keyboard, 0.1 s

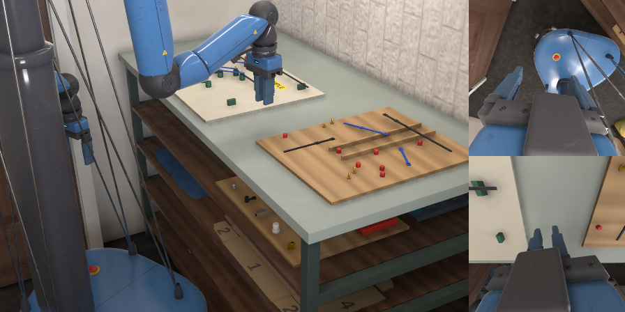R 56 661 1595, 0 100 1, 59 1 -81, 22. L -504 880 1722, 0 100 0, 79 0 -62, 94. Base. Camera 1508, -2 46 89, 100 4 0

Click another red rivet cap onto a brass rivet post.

R> d9 s23
